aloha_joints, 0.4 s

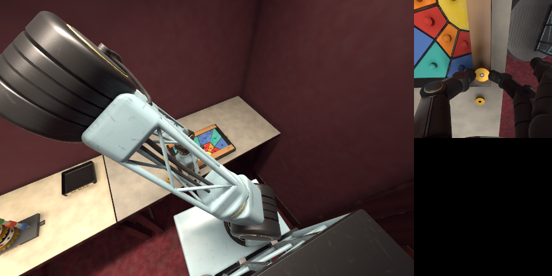R joints -61 36 -50 144 71 28 127, 429 106 915, 2 0 -100, -100 -3 -2, 21, tips 0 -26 175, 30 94 176, 0 19 177, -30 95 176. Torso joints 560. Base. Head -24 52. Camera 9 173 1705, 57 -25 -79, -40 -92 0
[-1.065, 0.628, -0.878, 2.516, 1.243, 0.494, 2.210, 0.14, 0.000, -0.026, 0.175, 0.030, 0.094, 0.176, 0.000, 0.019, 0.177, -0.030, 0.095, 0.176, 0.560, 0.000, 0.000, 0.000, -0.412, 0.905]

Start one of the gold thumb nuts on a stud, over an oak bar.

[-1.057, 0.606, -0.873, 2.514, 1.204, 0.488, 2.056, 0.16, 0.000, -0.027, 0.175, 0.030, 0.094, 0.176, 0.000, 0.020, 0.178, -0.030, 0.095, 0.176, 0.561, 0.000, 0.000, 0.000, -0.413, 0.905]
